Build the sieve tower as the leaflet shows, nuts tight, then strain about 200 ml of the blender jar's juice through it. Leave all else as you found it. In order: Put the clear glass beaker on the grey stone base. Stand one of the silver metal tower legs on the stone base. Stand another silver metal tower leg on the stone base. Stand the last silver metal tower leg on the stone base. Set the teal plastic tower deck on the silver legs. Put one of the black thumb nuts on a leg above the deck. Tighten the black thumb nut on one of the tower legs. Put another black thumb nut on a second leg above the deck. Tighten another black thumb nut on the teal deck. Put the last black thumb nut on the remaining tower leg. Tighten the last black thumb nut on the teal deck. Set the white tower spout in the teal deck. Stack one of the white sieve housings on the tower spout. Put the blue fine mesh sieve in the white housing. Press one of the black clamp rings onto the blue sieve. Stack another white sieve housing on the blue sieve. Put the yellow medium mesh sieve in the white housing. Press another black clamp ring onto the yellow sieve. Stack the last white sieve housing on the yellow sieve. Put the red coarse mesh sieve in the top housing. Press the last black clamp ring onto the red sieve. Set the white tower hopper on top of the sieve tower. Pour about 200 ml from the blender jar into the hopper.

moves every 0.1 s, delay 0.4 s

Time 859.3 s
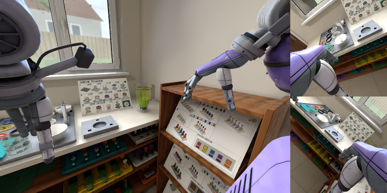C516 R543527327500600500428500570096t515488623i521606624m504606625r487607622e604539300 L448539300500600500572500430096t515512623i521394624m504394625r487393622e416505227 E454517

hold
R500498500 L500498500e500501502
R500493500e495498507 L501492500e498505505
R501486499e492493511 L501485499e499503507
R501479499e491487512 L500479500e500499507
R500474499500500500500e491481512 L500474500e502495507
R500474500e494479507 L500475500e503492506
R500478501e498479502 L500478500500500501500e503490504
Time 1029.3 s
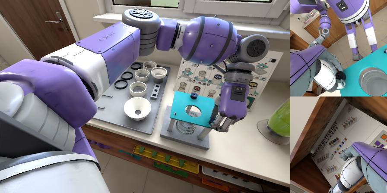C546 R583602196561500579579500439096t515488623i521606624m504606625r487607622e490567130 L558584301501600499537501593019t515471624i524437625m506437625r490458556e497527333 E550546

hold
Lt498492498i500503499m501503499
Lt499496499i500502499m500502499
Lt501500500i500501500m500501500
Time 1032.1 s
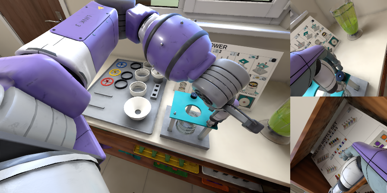C546 R583602196561500579579500439096t515488623i521606624m504606625r487607622e490567130 L558584301501600499421500439029t515476624i524432625m506431626r490460566e482517337 E550546

hold
Lt500499500m500501500
Lt500495500i500505500m500506500
L500500500500501500500
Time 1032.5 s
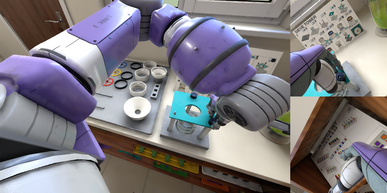C546 R583602196561500579579500439096t515488623i521606624m504606625r487607622e490567130 L558584301501600500457500410029t515476624i524432625m506431626r490460566e497516332 E550546

Lt500495500i500505500m500506500
L500501500500501500500t501500500i500505500m500501499
L500501500500502500500i500505500
L499500500500505500500t500496499i500501500m500503499
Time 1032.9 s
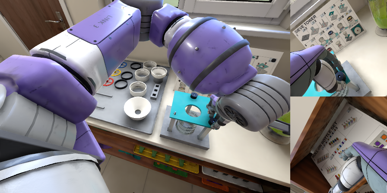C546 R583602196561500579579500439096t515488623i521606624m504606625r487607622e490567130 L558584301501600500457500410024t515473624i524434625m506435626r490460566e498516332 E550546

L499500500500523500500t500491498i499501499m500505499r500500499e479497508
L500501500500542500500t500489498i499502499m500506499r500500497
L499500500500551500500i499503499e450500516
L499500500500553500500t500490498i499504499m500506498r500500497
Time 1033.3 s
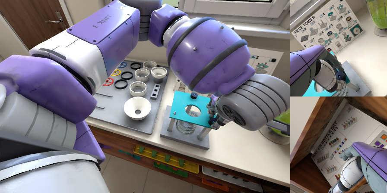C546 R583602196561500579579500439096t515488623i521606624m504606625r487607622e490567129 L558584301501600500454500411022t515474625i524438626m506436625r490460566e497516332 E550546

L500500500500551499500t499489497i499505498m500507497r500500497e458501508
L500501500500546499500e473492502
L499501500500542500500r500500497
L500500501500537500500
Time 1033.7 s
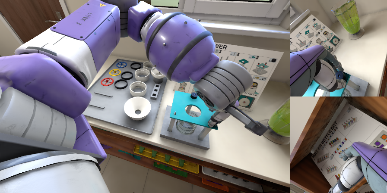C546 R583602196561500579579500439096t515488623i521606624m504606625r487607622e490567129 L558584301500600500412500452020t516471625i524437626m506436626r490460563e484515337 E550546

L500500501499533499500r500499497
L501500501500532499500e502505501
L501500501500534499500
L501500500500536500500t498488497r500499499
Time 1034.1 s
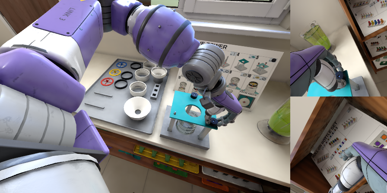C546 R583602196561500579579500439096t515488623i521606624m504606625r487607622e490567129 L558584301500600500401500516019t516471624i523438625m506437626r490460559e471513338 E550546

L500500500500538500500e517519501
L499500500500546500500
L500500499500551499500t498489497r499499499
L500500499500554499500e544511490
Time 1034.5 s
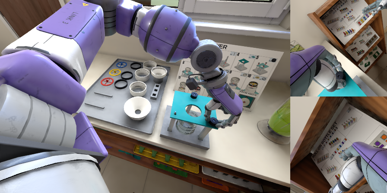C546 R583602196561500579579500439096t515488623i521606624m504606625r487607622e490567129 L558584301501600500420501561019t516471624i524438625m506437626r490459557e472515339 E550546

L500500499501554500500
L500500499501554500500
L500500499501554500500e544503480
L500500500501553500500
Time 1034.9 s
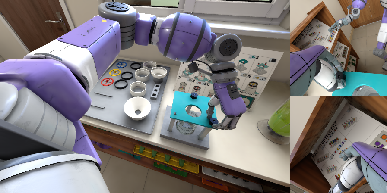C546 R583602196561500579579500439096t515488623i521606624m504606625r487607622e490567129 L558584301501600499476501597019t515471624i524438625m506437626r490458556e482524338 E550546

L500500499502545500500e533495480
L500500499502526500500
hold
Lt497488497m500506498r500499500
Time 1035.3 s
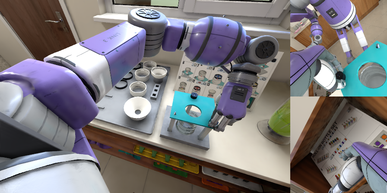C546 R583602196561500579579500439096t515488623i521606624m504606625r487607622e490567129 L558584301501600499552501585019t515471624i524438625m506437626r489457556e501526331 E550546

hold
Lt497490497i500504499m500505498
L501500500500500500500t499496499i500501500m500502499
L500500500500497500500t500501500i500499500m500499500r500501500
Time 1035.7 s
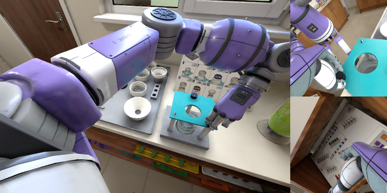C546 R583602196561500579579500439096t515488623i521606624m504606625r487607622e490567129 L558584301501600499577500564019t516472624i524438625m506437626r489457556e509526326 E550546

L500500500500479500500t500501500m500499500
L500500500500459500500t500502500i500498500m500498500
L500500500499449500500t500502500i500497500m500498500e462500521
L500500500499447500500t500503500i500496500m500497500
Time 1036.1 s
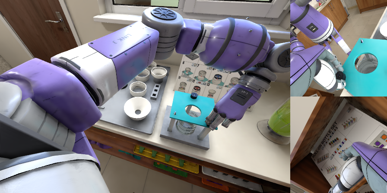C546 R583602196561500579579500439096t515488623i521606624m504606625r487607622e490567129 L558584301501600500576500565020t516472625i524437625m506436626r489456556e509526326 E550546

L500500501499447500500t500502500m500496500r500501502e455495518
L500500501499446500500r500501503
L499499501499447500500r500501504e455489511
L499499500499447500500t500499500r501501505
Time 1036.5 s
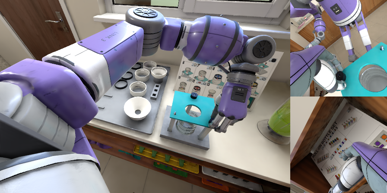C546 R583602196561500579579500439096t515488623i521606624m504606625r487607622e490567129 L558584301501600500518500598027t516475625i524434625m506434626r489457556e495526334 E550546

Re500500500 L500500500499453499500r501501505e470477502
L500500500500461499500i500499500r500501504
L500500500500465500500r500500503e492467494
L500500500499468500500r500500502
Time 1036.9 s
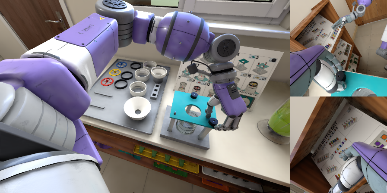C546 R583602196561500579579500439096t515488623i521606624m504606625r487607622e490567129 L558584301500600500450500587030t515476625i524432625m506431626r489459559e481523338 E550546

L499500499499470500500e498484496
L499500499499471500500r500500501e496506502
L500500500500468500500e498523506
L501500501500460501500e508526505
